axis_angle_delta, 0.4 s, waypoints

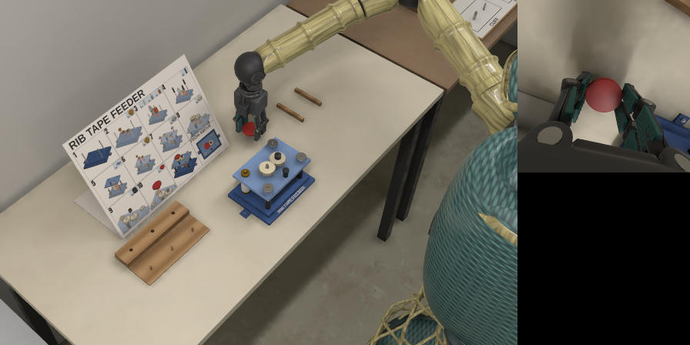R 778 -183 42, 1 -1 -100, -100 8 -1, 49. Base. Camera 154 985 1486, 28 -56 -78, -89 -46 0

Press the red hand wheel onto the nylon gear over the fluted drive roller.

position: -5.8 7.1 10.5; rotation: 0.13 0.99 -0.02 0.2; gripper: 3.8
base: 0.0 0.0 0.0
